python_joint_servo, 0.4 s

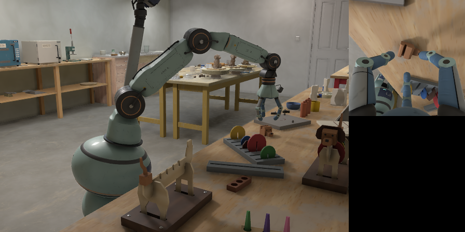R joints -18 33 68 -4 68 99, 557 180 89, 0 0 -100, 18 -98 0, 61, tips 0 -39 147, 33 19 147, -33 20 147. Torso joints 159. Base. Camera 254 -1340 452, -8 97 -23, 100 8 0
arm.servo_j([-0.315, 0.571, 1.188, -0.065, 1.194, 1.724])
arm.gripper.move(0.061)
arm.move_thumb(0.000, -0.039, 0.147)
arm.move_index(0.033, 0.019, 0.147)
arm.move_middle(-0.033, 0.020, 0.147)
torso.move(0.159)
base.move(0.000, 0.000, 0.000)

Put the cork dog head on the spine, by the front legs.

arm.servo_j([-0.313, 0.587, 1.193, -0.060, 1.177, 1.800])
arm.move_index(0.033, 0.019, 0.146)
arm.move_middle(-0.033, 0.020, 0.146)
